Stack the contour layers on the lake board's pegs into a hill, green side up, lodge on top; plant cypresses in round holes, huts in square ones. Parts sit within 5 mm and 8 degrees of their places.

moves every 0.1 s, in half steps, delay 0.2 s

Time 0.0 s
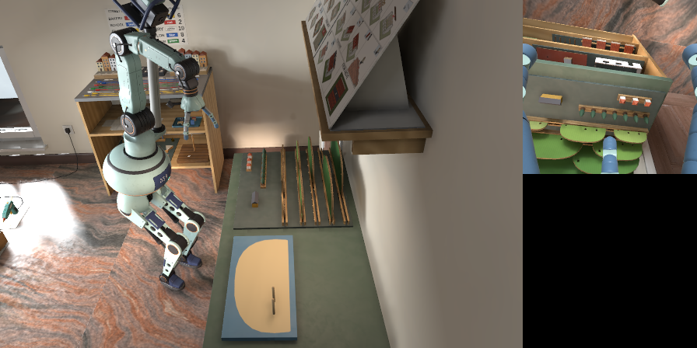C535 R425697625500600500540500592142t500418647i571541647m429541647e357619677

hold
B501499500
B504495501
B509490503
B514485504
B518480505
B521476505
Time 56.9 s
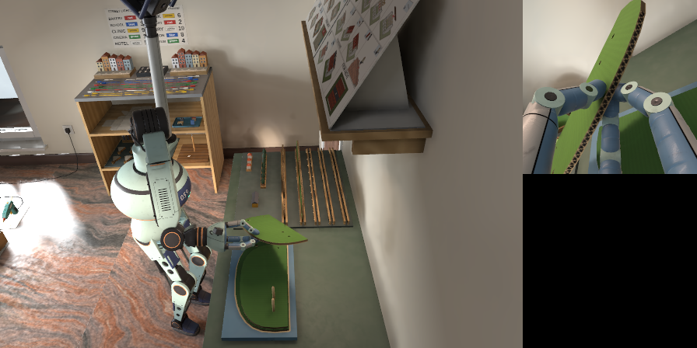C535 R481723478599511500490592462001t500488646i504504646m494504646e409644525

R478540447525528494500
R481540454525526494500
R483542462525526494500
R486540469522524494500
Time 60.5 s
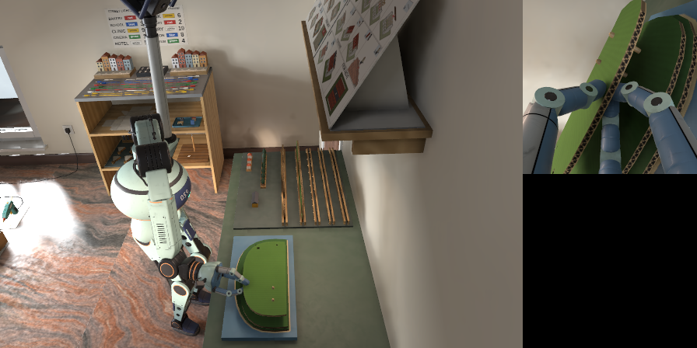C535 R473749458593507465493600501001t500488646i504504646m494504646e409665517

hold
hold
hold
hold
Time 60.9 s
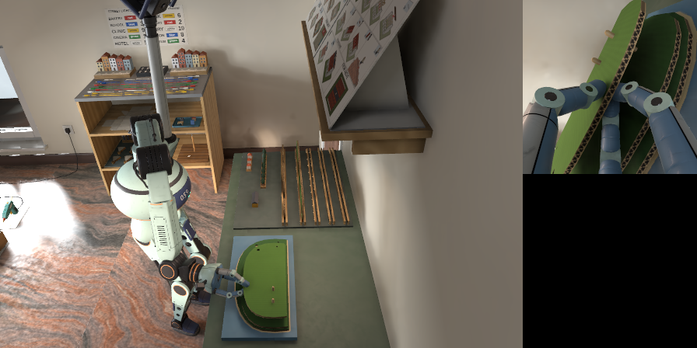C535 R473750458593507465493600501001t500488646i504504646m494504646e409667516

R500500500501498503500t500525484i470481471m529482473
R500498500501496505500t500513491i483488484m516489485
R500496500501496505500t500488499i511505498m489505498
R496496500501496505500t500472501i531517501m471516501
R488498500502494508500t500472501i530516502
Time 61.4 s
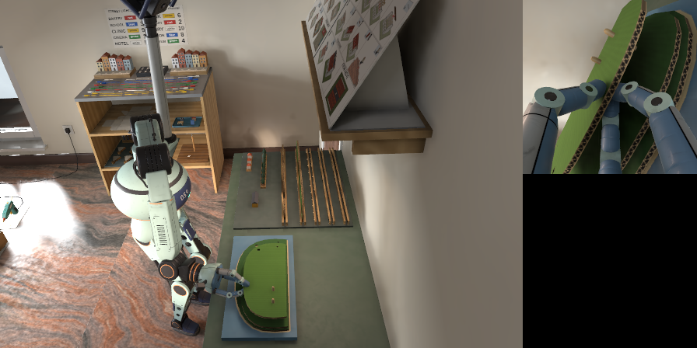C535 R473750458594509467491600501001t500487646i505504646m494504646e409666517

R479496499504492514500t500476501i527515502m474515502
R470494499503490518500t500490500m486508500
R469486501506486522500m493504500
R472476500506484525500
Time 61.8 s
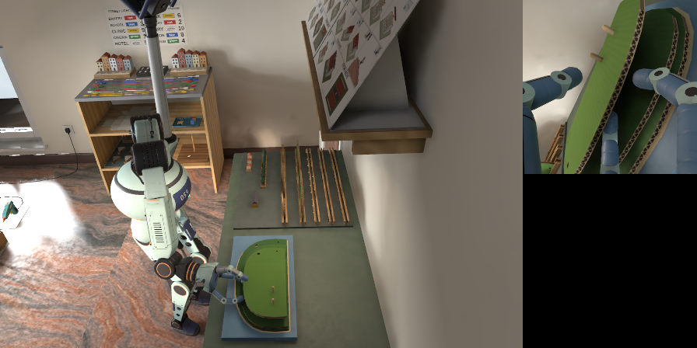C535 R471750458594516471484599502061t500458646i532519647m468519647e407662517

R483460497507484527500
R496450495507482527500
R512450491506484525500
R527460486505490519500
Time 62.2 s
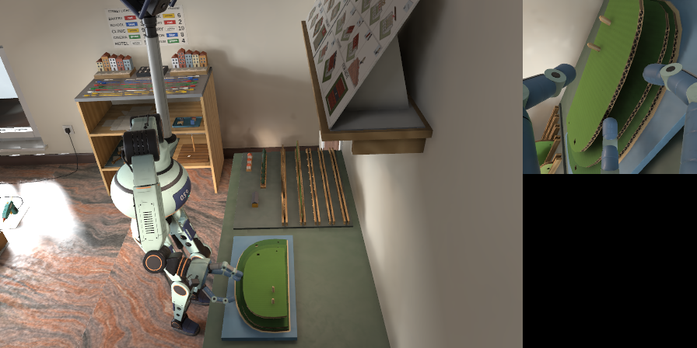C535 R465745458592534482466594504074t500455647i539522647m461523647e402652519

R542472481503494511500
R553482478501496505500
R555490477501498503500
R554490476501498503500
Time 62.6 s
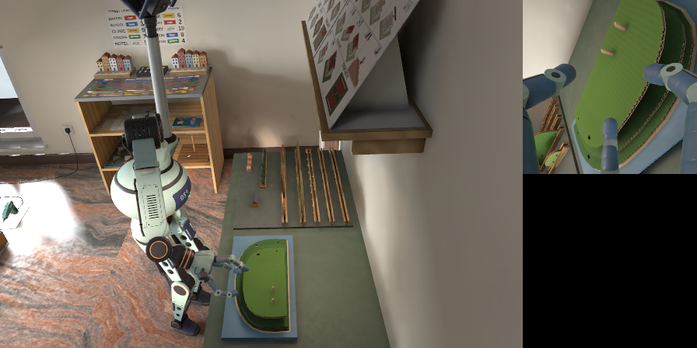C535 R470736456588547492453588503074t500455647i539523647m461523647e405646522

R555490477501498503500
R555490477501500503500
R552496479499500502500
R544502484
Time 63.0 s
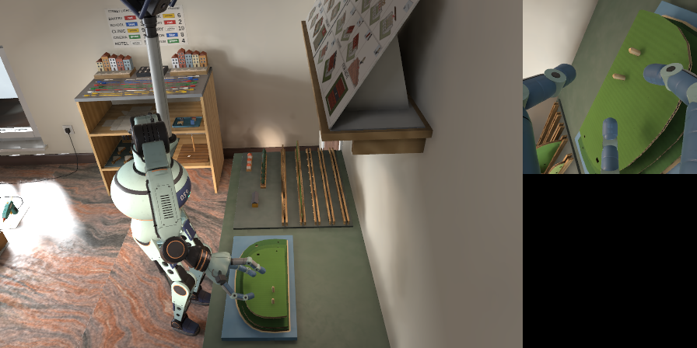C535 R482734450587549494451587503074t500455647i539523647m461523647e410651522

R538512490500500500500
R531518495
R522526499
R513532498
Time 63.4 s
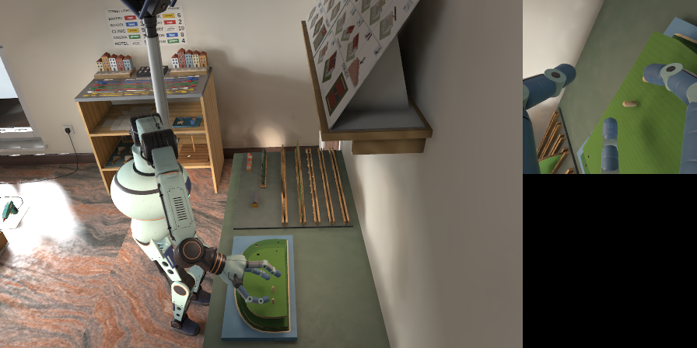C535 R493735447586551495449586503074t500455647i539523647m461523647e415658521

R505536499
R501538498
R500538500
R500536500
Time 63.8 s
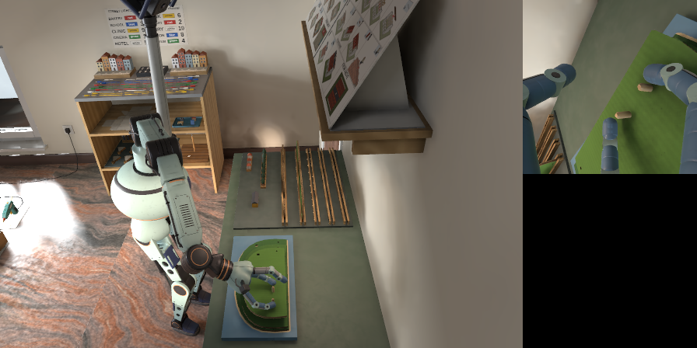C535 R496741446586551495450586503074t500455647i539523647m461523647e417664520

R500526500
R500518500
R500508500
hold
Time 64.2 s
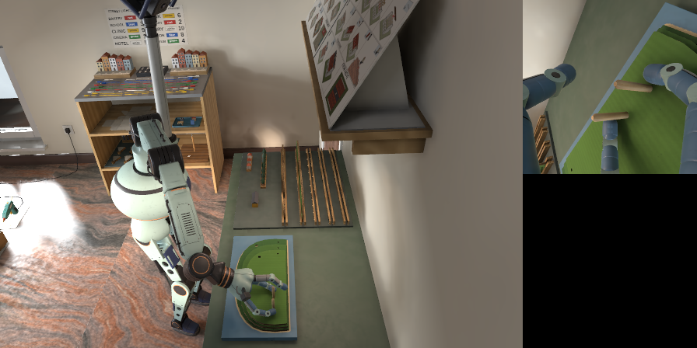C535 R496749446586550494450586503074t500455647i539522647m461523647e418670519

hold
R497490501
R497476501
R495454501
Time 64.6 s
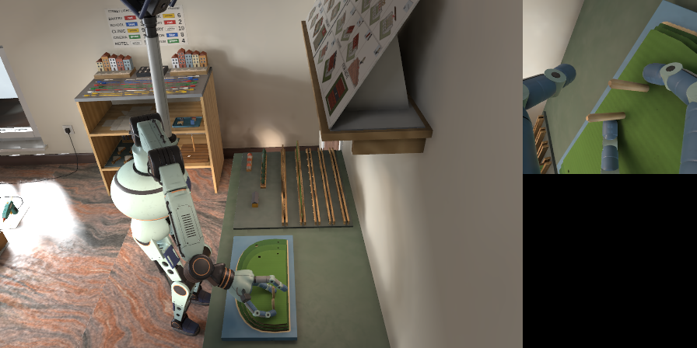C535 R496750446586550494450586503074t500455647i539522646m461523647e418671519

R493438500t500506500i495497500m505497500
R492438505496494500500t500512500i490494500m510494500
R496444511490488501500t500512500i490494500m510494500
R500456519486480501500t500512500i490494500m510494500
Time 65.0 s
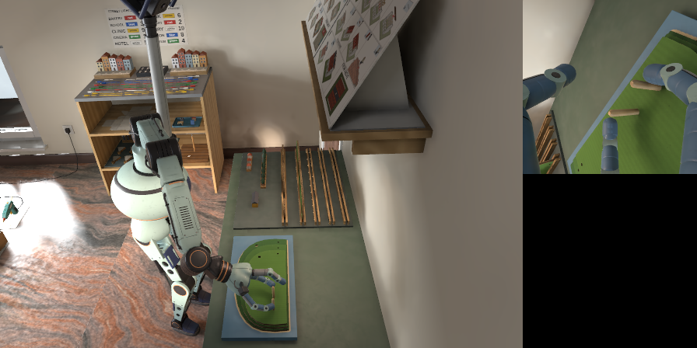C535 R495741447586550494450586503073t500456647i538522647m462522647e417663520

R504468528482474499500t500512500i489494500m511494500
R509476536481470500500t500512500i490494500m511494500
R512480542479470499500t500503499i496498499m504497499
R515484546479470499500t500512495i485492493m515491493
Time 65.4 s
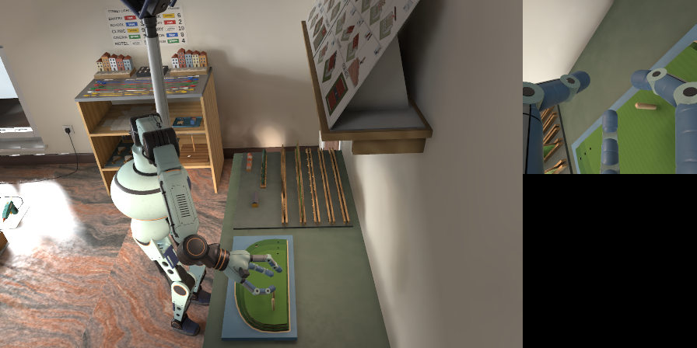C535 R495731451587550501450586487044t500471647i526515647m474515647e416656522

R516486551479468499500t500504499i495497498m505497498
R518488552481468500500t500514495i484491492m516491492
R519488555481468500500t500497503i504502504m496502504
R518490557481470500500t500504499i494497498m506497498
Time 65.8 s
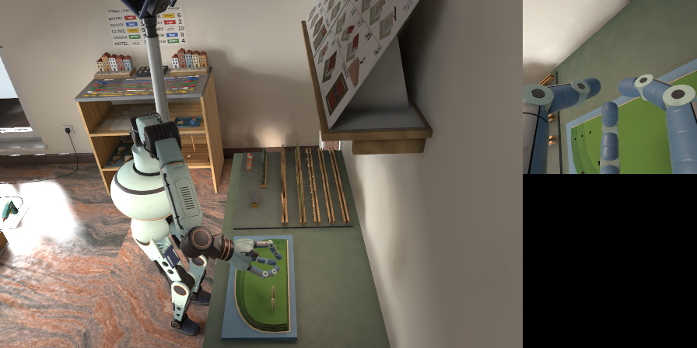C535 R498727461585551512456582462017t500483644i514508643m486508643e418652524

R519490558479470499500t500493504i508505505m492505505
R520492561479468499500
R522492562481468500500t500495502m493504503
R520494561481468500500
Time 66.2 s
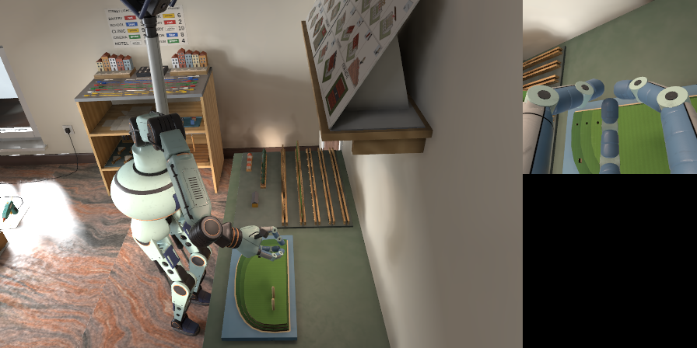C535 R502725474581554523467574442011t500485645i511507643m489506643e421647528

R520492561481468500500
R519494562482470499500
R521494563482470499500
R521494566479468499500
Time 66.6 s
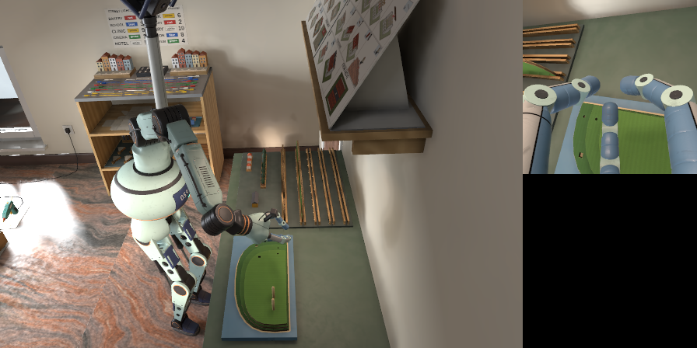C535 R506723488574559534484564425024t500480647i517510646m483510646e425642533

R521494563479468499500
R521494563481468500500
R521494563482470499500
R520496565482470499500
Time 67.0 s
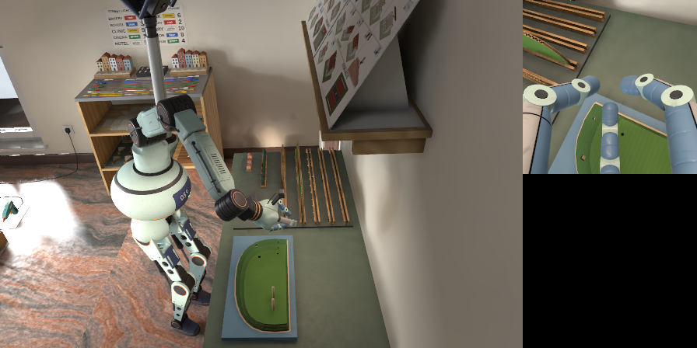C535 R511722503565564541503551414025t500480647i517510646m482510646e429637540

R520494565481470500500
R520496565481468500500
R521494566480468498500
R521496563480470498500
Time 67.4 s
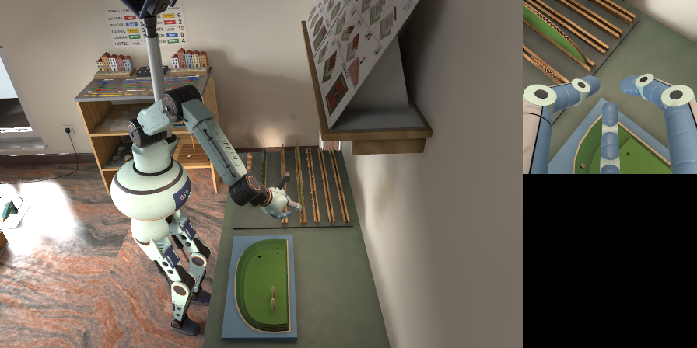C535 R515721519554571545527537411025t500480647i517510646m482510646e435631549

R519496562482470499500
R517498566482468499500
R518496564480468498500
R519496562480470498500
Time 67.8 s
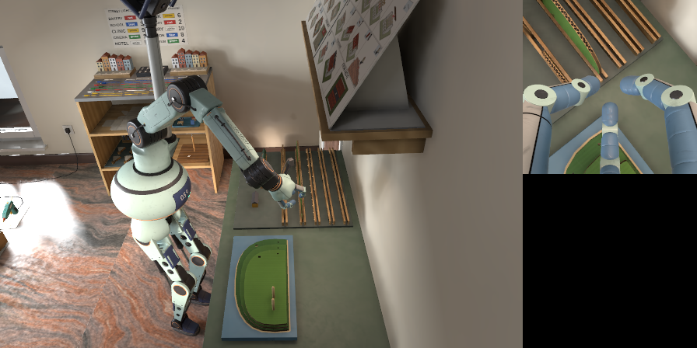C535 R519720531546576546545525414025t500480647i517510646m482510646e437628555

R518498564480470498500
R516498563480470498500
R517500561482470499500
R516500563482468499500
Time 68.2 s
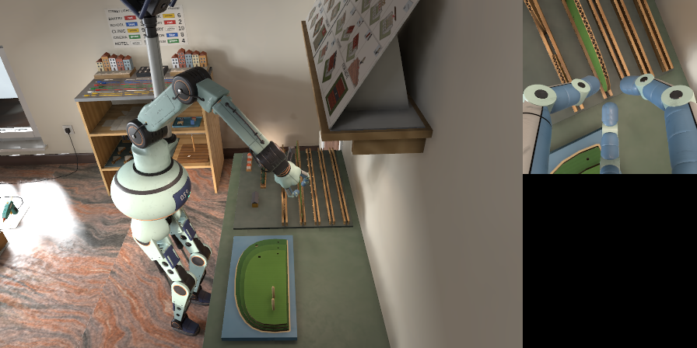C535 R523720545536582544565511425025t500480647i517510646m482510646e440625564

R517502561480468498500
R515504560480470498500
R513506557481470496500
R512508554481470496500
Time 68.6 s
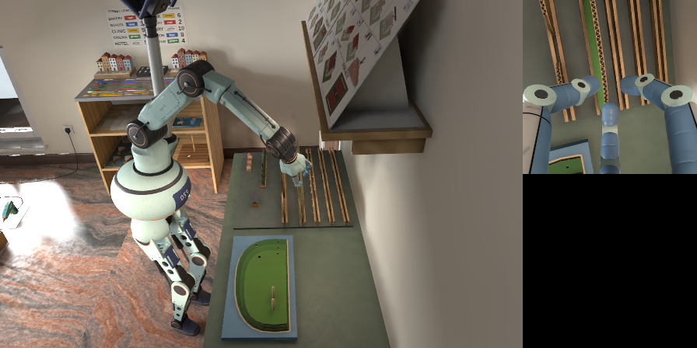C535 R526720559527588539581501442025t500480647i517510646m482510646e443622572

R512512554480470498500
R511516548480470498500
R510518543481470496500
R508522537483470497500
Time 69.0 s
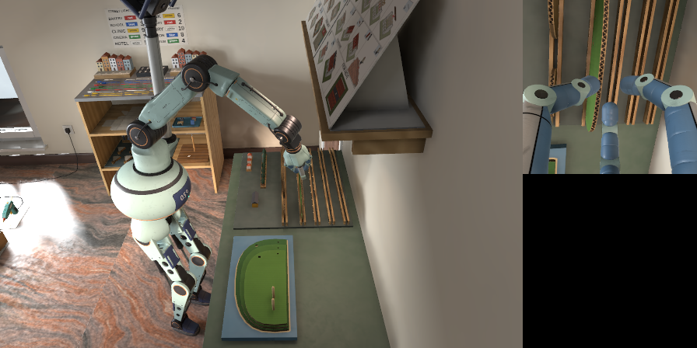C535 R529723571521593531592492463025t500480647i517510646m482510646e446621580

R505524531483472497500
R504520521487480499500
R501514510491488499500
R500508504
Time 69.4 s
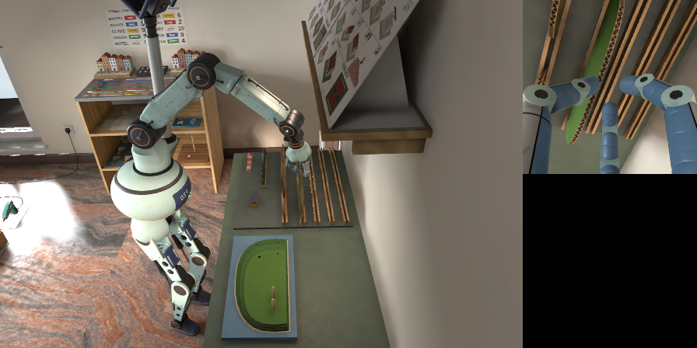C535 R531727579517596523598486487025t500480647i517510646m482510646e448622586

R499502502500498500500
hold
hold
R498508499
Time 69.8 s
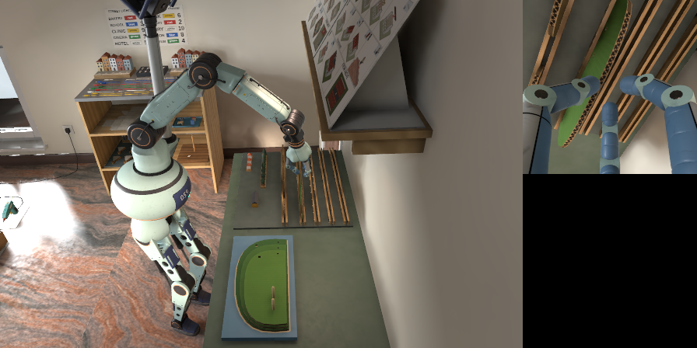C535 R531729581516597520599485493025t500480647i517510646m482510646e449623587

R496518500499500502500
R497526501
R499528502
R499524502
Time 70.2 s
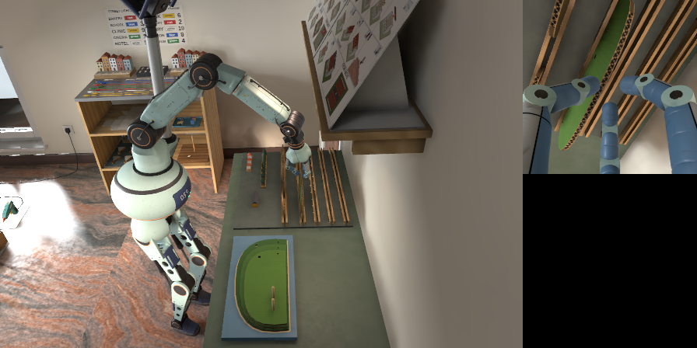C535 R531731581516597520599486493025t500480647i517510646m482510646e450623587

R498518499
hold
R500502500
hold
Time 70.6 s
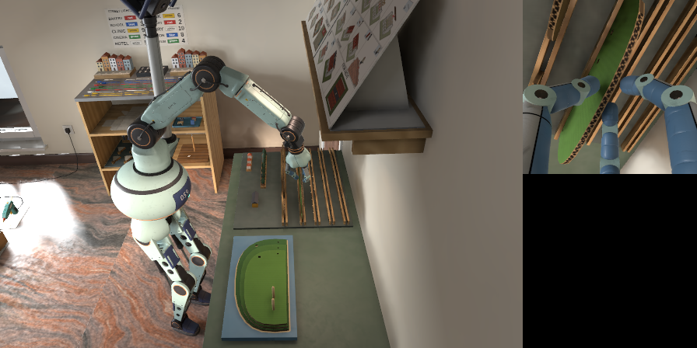C535 R530736581515597520599486493025t500480647i517510646m482510646e452626587

Rt500505500i496498500m504497500
hold
Rt500505500i496497500
Rt500505500i496497500m504498500
Rt500505500i496497500m504498500
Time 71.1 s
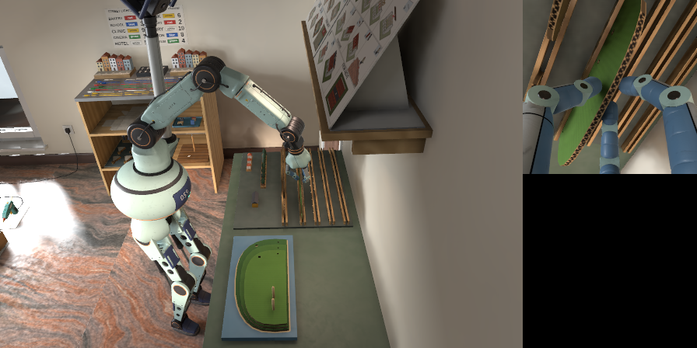C535 R530737581515597520599486493019t500483647i515509647m485509647e452626587

Rt500503500i496498500m504498500
Rt500499500i495497500m505497500
Rt500499499i495496499m505496499
Ri494496499m506496499
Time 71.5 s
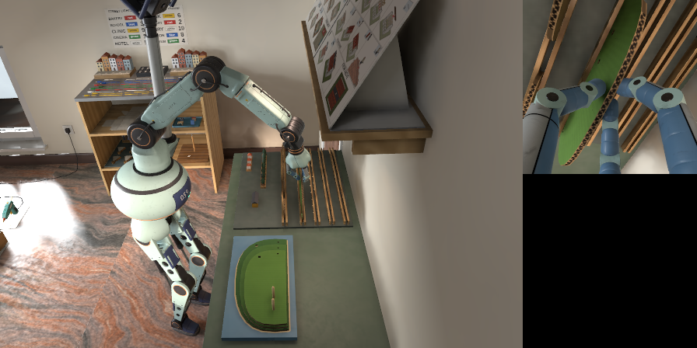C535 R530737581515597520599486493012t500487647i512508647m488508647e452626587

Ri494496499m506496499
Ri497497499m504497499
Rt500512494i488492491m512492491
Rt500522488i477486480m523486480
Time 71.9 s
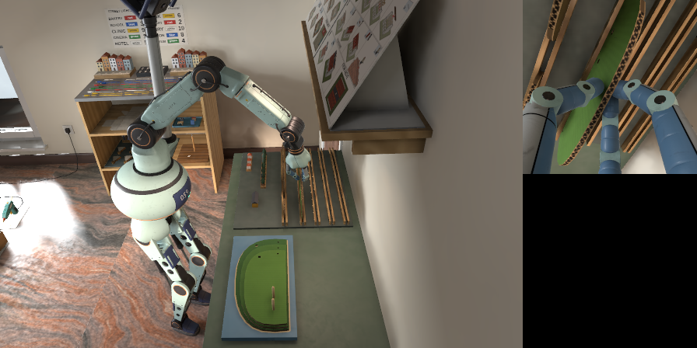C535 R530737581515597520599486493006t500484647i507505647m492505647e452626587

Rt500529482i469482471m530482471
Rt500527483i471483473
Ri471482473
hold
hold
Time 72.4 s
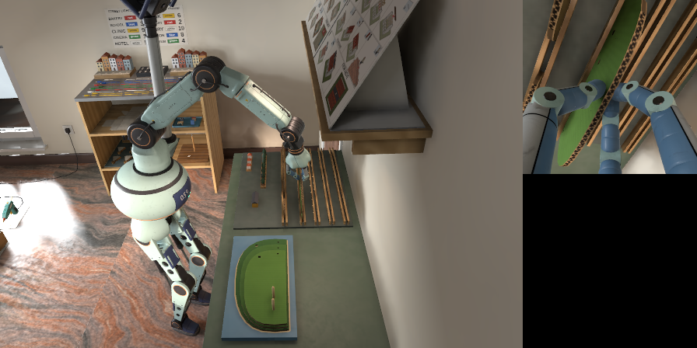C535 R530737581515597520599486493001t500487646i505504646m495504646e452626587

R500492500
R500480500498500499500
R496460500498500496500
R490442501500500493500
R484422500501500487500
R478412498502502480500
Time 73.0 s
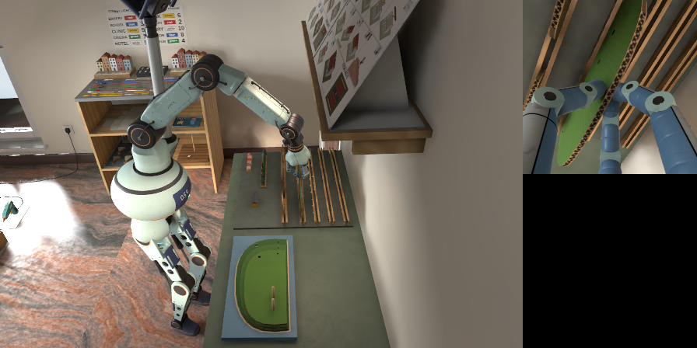C535 R530732581516597519599485493001t500487646i505504646m495504646e450623587

R475416495506506482500
R478434490510510487500
R484454479518518492500
R486472469526522499500
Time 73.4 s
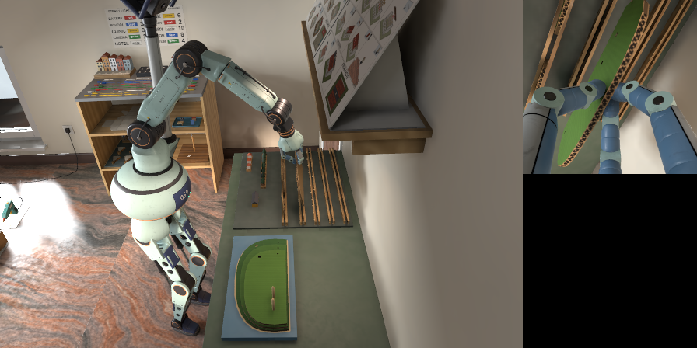C535 R526714580528594520596473491001t500487646i505504645m495504645e437611589

R484482460528524503500
R483488455528524503500
R482492452527524502500
R482496448528524500500
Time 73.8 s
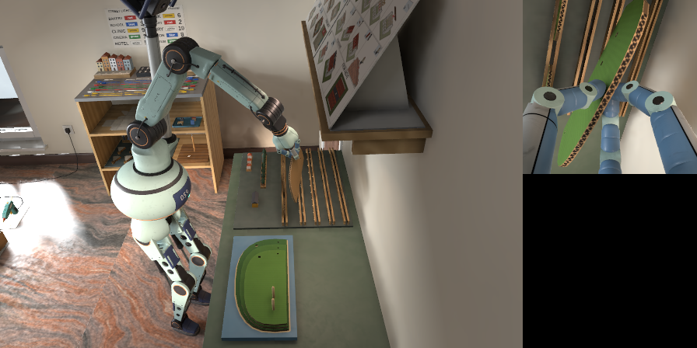C535 R522707574535589531592474471001t500487646i505504645m495504645e431608585

R481498445530524501500
R481500442530526501500
R481502442527526502500
R479502441528524500500
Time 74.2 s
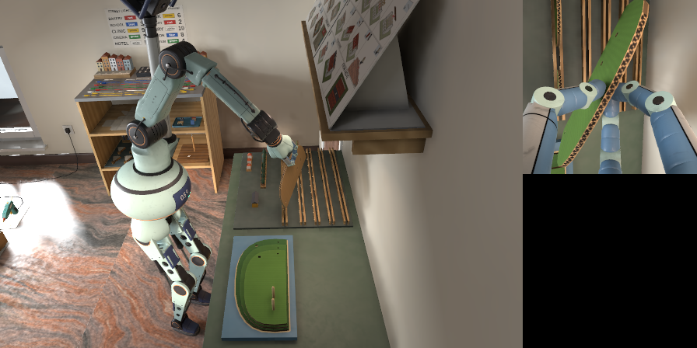C535 R518705563541581542585483450001t500487646i505504645m495504645e430609577

R478504443528524500500
R479506441528524500500
R477508440528524500500
R477508440528526500500
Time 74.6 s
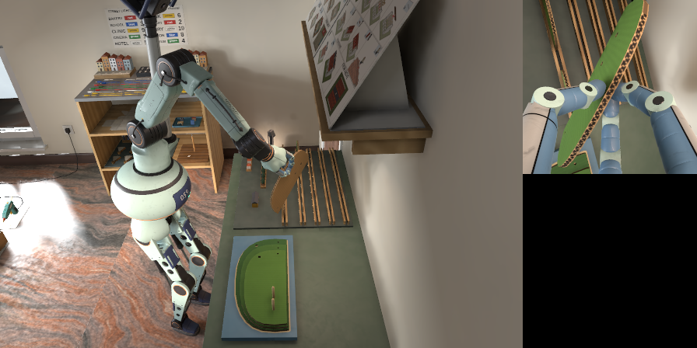C535 R514705551549571550573496432001t500487646i505504645m495504645e428612568

R476510442529526498500
R478510443527524497500
R479510441527524497500
R476512442529526498500
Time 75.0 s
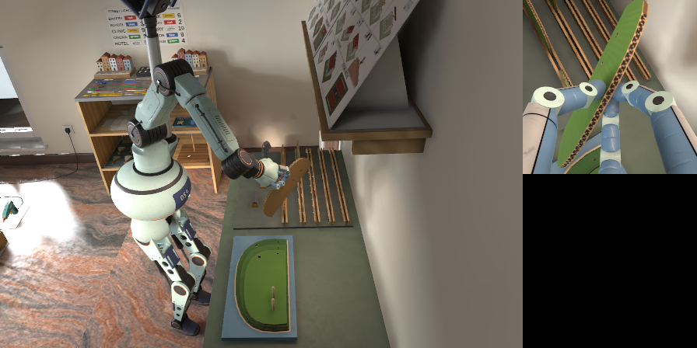C535 R509707538560560553559512420001t500487646i505504645m495504645e427617558

R475514444529526498500
R476514442527524497500
R476516442527524497500
R476516442529526498500
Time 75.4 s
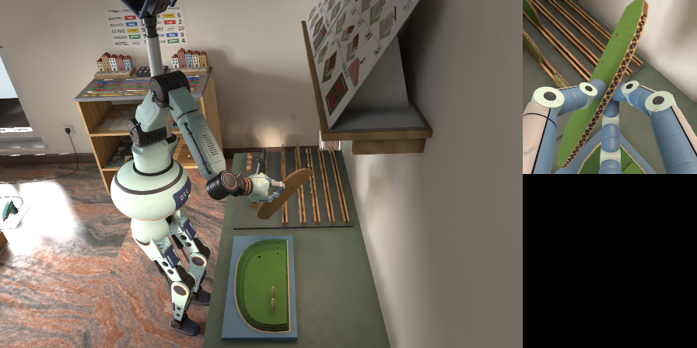C535 R504709525571547552543529415001t500487646i505504645m495504645e424623549

R475516444529526498500
R475518444527526497500
R475520444527524497500
R476520442527524497500
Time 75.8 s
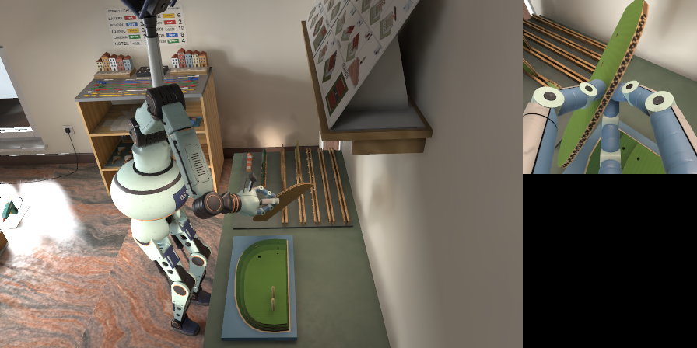C535 R499712512581536547528547416001t500487646i505504645m495504645e421629540

R475520444527526497500
R474520445528526496500
R475522444526526495500
R477524445525526496500
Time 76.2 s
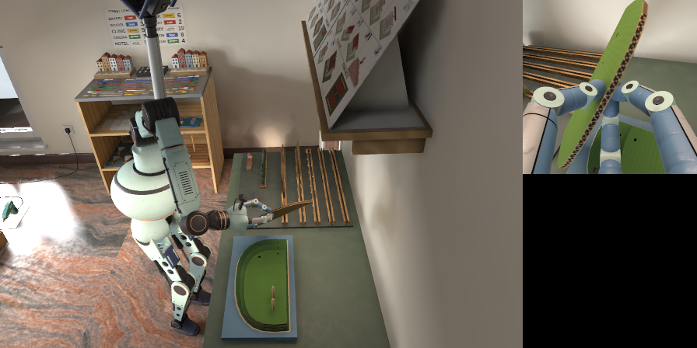C535 R494716499589525537514564424001t500487646i505504645m495504645e417637532

R476524446527526497500
R476524446527526497500
R476524446527526497500
R477526445528526496500
